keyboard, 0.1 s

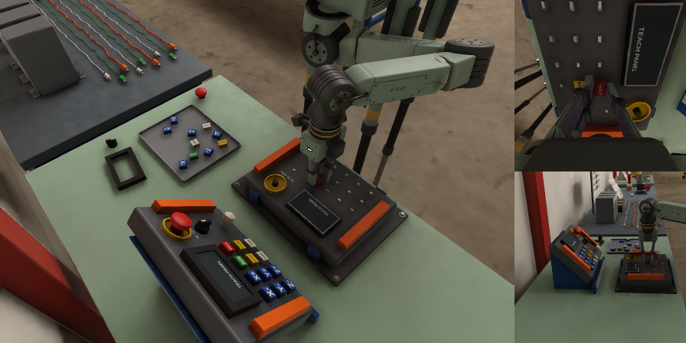R 120 634 508, 0 100 0, -76 0 -65, 19. Base. Camera 716, -3 77 63, 100 3 0

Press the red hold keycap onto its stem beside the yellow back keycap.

> f2 x19
